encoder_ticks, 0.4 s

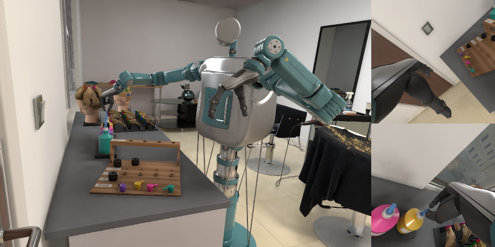R joints 50 70 -46 97 37 -80 75, 509 -522 190, 5 -5 -100, 64 -77 7, 3, tips 15 35 124, 16 61 125, 7 45 63. L joints 40 69 -4 117 76 -91 14, 438 381 339, 0 0 -100, -97 26 0, 96, tips 15 12 123, 21 -106 124, 4 -106 125. Torso joints 365. Base. Camera 976 883 476, -58 -78 -24, -81 59 6
2620,2843,1520,3152,2470,1139,2896,3,15,35,124,16,61,125,7,45,63,2498,2828,2005,3375,2918,1012,2212,96,15,12,123,21,-106,124,4,-106,125,365,0,0,2048

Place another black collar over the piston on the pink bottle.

2628,2846,1526,3158,2477,1128,2889,8,15,31,124,15,63,125,6,43,72,2498,2828,2005,3375,2918,1012,2212,96,15,12,123,21,-106,124,4,-106,125,365,0,0,2048
